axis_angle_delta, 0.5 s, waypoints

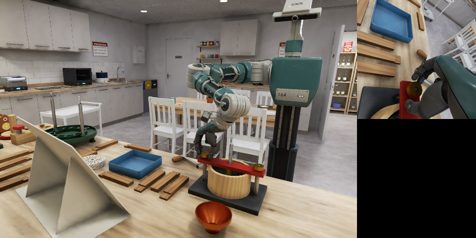R 538 -209 130, -1 -1 -100, -41 -91 2, 39, tips 15 20 124, 23 74 125, 7 74 125, -10 40 66, -22 39 59. Base. Camera 1244 93 447, -84 -49 -24, -51 86 1

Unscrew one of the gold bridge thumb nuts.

position: 0.0 -0.1 0.0; rotation: 0.06 0.01 -1.00 3.5; gripper: 3.9; thumb: 0.0 0.0 0.0; index: 0.0 0.0 0.0; middle: 0.0 0.1 0.0; ring: 0.0 0.0 0.0; little: 0.1 0.0 0.0
base: 0.0 0.0 0.0
